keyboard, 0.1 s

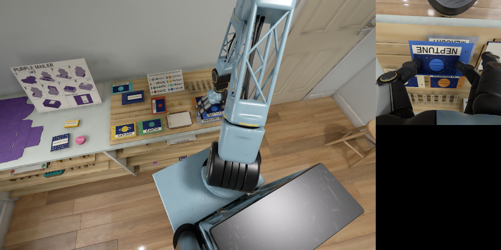R 168 849 597, 0 100 1, -98 0 -19, 85, tips 0 -56 176, 30 106 171, 0 52 178, -30 106 171. Camera 940, 0 87 49, 100 0 0

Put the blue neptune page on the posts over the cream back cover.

> a24 r4 s1 x15
